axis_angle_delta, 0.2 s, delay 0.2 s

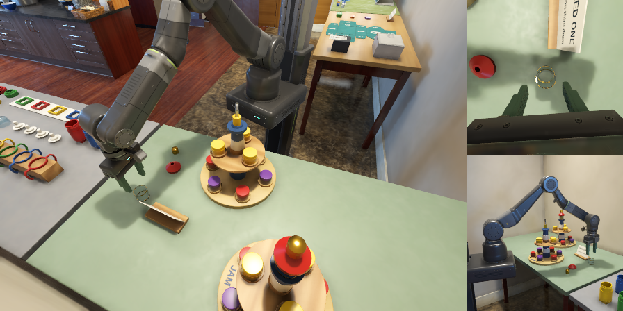R 696 -23 89, 0 0 -100, 93 36 0, 57. Base. Camera 799 498 626, -51 -48 -72, -66 75 -3

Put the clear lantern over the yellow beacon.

position: 0.2 0.0 -1.9; rotation: -0.45 -0.16 -0.88 1.0
